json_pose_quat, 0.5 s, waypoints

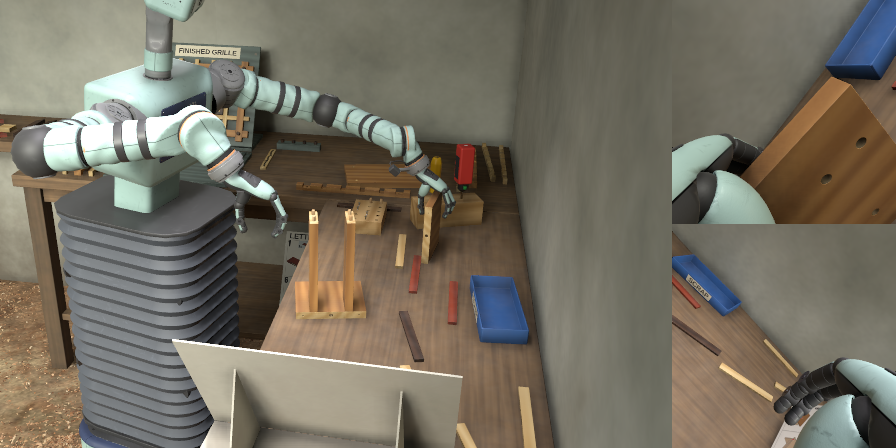R 523 -391 323, 0 0 -100, 97 26 0, 45, tips 13 10 104, 18 68 106, 4 68 105. L 648 302 108, 0 0 -100, -99 -10 0, 46, tips 13 -10 105, 17 -68 105, 3 -68 105. Base. Camera 1132 -1480 893, -36 84 -41, 92 40 2
{"right": {"position": [0.523, -0.391, 0.323], "rotation": [0.000, -0.609, -0.793, -0.001], "gripper": 0.045, "thumb": [0.013, 0.010, 0.104], "index": [0.018, 0.068, 0.106], "middle": [0.004, 0.068, 0.105]}, "left": {"position": [0.648, 0.302, 0.108], "rotation": [0.000, 0.742, -0.670, -0.001], "gripper": 0.046, "thumb": [0.013, -0.010, 0.105], "index": [0.017, -0.068, 0.105], "middle": [0.003, -0.068, 0.105]}, "base": [0.000, 0.000, 0.000]}

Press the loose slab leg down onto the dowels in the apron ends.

{"right": {"gripper": 0.044}, "left": {"gripper": 0.028, "thumb": [0.013, -0.019, 0.105], "index": [0.017, -0.059, 0.105], "middle": [0.003, -0.059, 0.105]}}
